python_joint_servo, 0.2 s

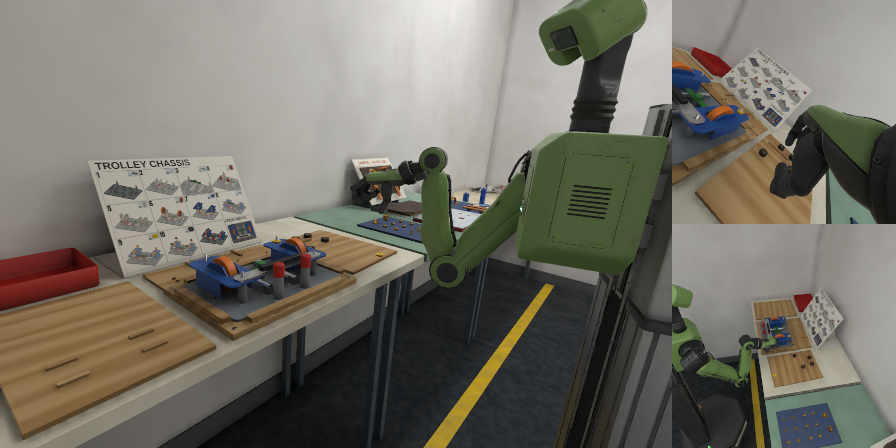R joints 29 -2 142 -113 -2, 502 -145 168, 36 1 -93, 93 3 36, 17, tips 17 24 107, 17 69 108, 6 43 74, -10 40 66. Torso joints 626. Base. Camera 216 804 383, 35 -90 -26, -92 -38 6
arm.servo_j([0.511, -0.031, 2.473, -1.973, -0.034])
arm.gripper.move(0.017)
arm.move_thumb(0.017, 0.024, 0.107)
arm.move_index(0.017, 0.069, 0.108)
arm.move_middle(0.006, 0.043, 0.074)
arm.move_ring(-0.010, 0.040, 0.066)
torso.move(0.626)
base.move(0.000, 0.000, 0.000)

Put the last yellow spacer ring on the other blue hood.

arm.servo_j([0.511, -0.030, 2.473, -1.973, -0.033])
arm.gripper.move(0.018)
arm.move_ring(-0.010, 0.041, 0.066)
base.move(0.000, 0.000, -0.089)
